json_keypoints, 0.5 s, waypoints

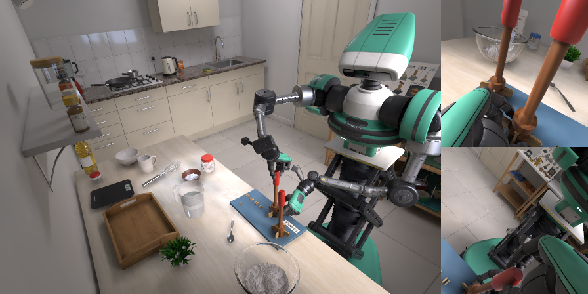R 441 -120 240, -1 1 -100, -99 -15 1, 19, tips 15 30 124, 23 64 125, 6 63 125, -10 43 56, -22 42 51. L 436 -114 38, 51 -57 -65, -74 -67 -1, 20, tips 15 -23 124, 17 -72 125, 6 -45 63, -10 -43 56, -22 -41 51. Base. Camera 1086 430 855, -49 -72 -49, -79 60 -8
{"right": {"points": [442.7, -120.8, 359.8, 460.6, -116.7, 239.7, 422.1, -122.5, 240.0], "thumb": [15.2, 29.6, 123.9], "index": [23.3, 63.9, 125.2], "middle": [6.3, 63.2, 125.0], "ring": [-10.4, 42.7, 55.7], "little": [-22.0, 42.0, 51.1]}, "left": {"points": [374.8, -46.5, 115.0, 421.5, -127.7, 37.4, 451.4, -100.9, 37.7], "thumb": [15.0, -23.1, 123.9], "index": [16.7, -72.0, 125.2], "middle": [6.3, -44.6, 63.0], "ring": [-10.0, -43.1, 55.7], "little": [-21.8, -41.5, 50.6]}, "base": [0.0, 0.0, 0.000]}

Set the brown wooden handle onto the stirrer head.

{"right": {"points": [443.3, -120.3, 351.5, 453.7, -117.4, 231.4, 430.2, -121.0, 231.6], "thumb": [17.0, 48.7, 117.6], "index": [21.5, 52.9, 121.4], "middle": [5.7, 54.2, 121.2], "ring": [-10.2, 42.6, 55.8], "little": [-21.6, 42.0, 51.2]}, "left": {"points": [375.0, -46.1, 113.0, 427.3, -121.9, 35.1, 445.9, -105.3, 35.3], "thumb": [17.8, -63.1, 106.9], "index": [21.5, -30.1, 105.1], "middle": [6.3, -44.6, 62.9], "ring": [-10.1, -43.4, 55.6], "little": [-21.4, -41.5, 50.6]}, "base": [-0.1, 0.0, 0.000]}
